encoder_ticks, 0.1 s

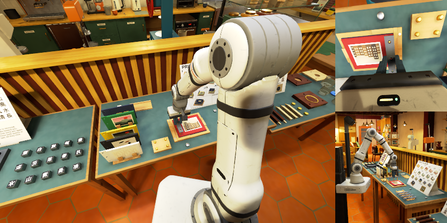R joints -24 20 124 0 36 -1, 444 173 70, 0 0 -100, -43 90 0, 23. Torso joints 466. Base. Head 9 49. Camera 1 162 667, 65 10 -75, 16 -99 0
1771,2277,3459,2045,2454,2040,23,466,0,0,2048,2150,2605

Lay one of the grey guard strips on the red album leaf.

1771,2283,3460,2045,2448,2040,0,466,0,0,2048,2149,2606
